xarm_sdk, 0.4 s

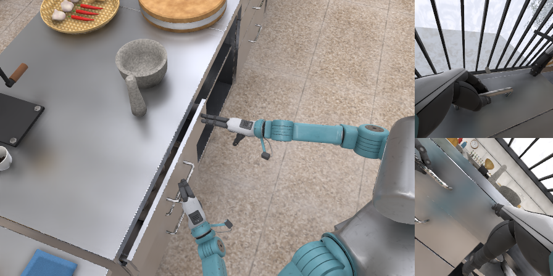R 730 208 38, 39 40 -83, 58 60 56, 96, tips 15 -12 123, 27 143 97, 3 150 106. L 605 410 52, 98 -3 -20, -20 -20 -96, 0, tips 16 -44 123, 21 -57 125, 6 -46 123. Camera 125 532 1126, 48 -21 -85, -42 -91 -1
right.set_servo_cartesian([730.4, 207.8, 37.9, 146.1, -0.1, 136.0])
right.set_gripper_position(850)
right.move_thumb(15.3, -12.4, 122.9)
right.move_index(26.7, 143.3, 96.7)
right.move_middle(3.2, 150.3, 106.0)
left.set_servo_cartesian([604.6, 409.6, 52.3, -101.7, -11.7, -89.4])
left.set_gripper_position(0)
left.move_thumb(15.7, -44.5, 122.7)
left.move_index(21.2, -57.4, 124.5)
left.move_middle(6.3, -46.4, 122.6)

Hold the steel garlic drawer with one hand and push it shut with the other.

right.set_servo_cartesian([760.0, 238.8, 37.7, 149.0, 0.0, 136.4])
right.move_thumb(15.0, -12.0, 123.1)
right.move_index(26.5, 143.9, 96.8)
right.move_middle(7.1, 156.7, 97.5)
left.set_servo_cartesian([631.6, 437.2, 53.0, -101.8, -11.6, -89.7])
left.set_gripper_position(2)
left.move_thumb(19.7, -74.5, 105.7)
left.move_index(19.8, -36.2, 114.3)
left.move_middle(5.2, -40.2, 119.0)
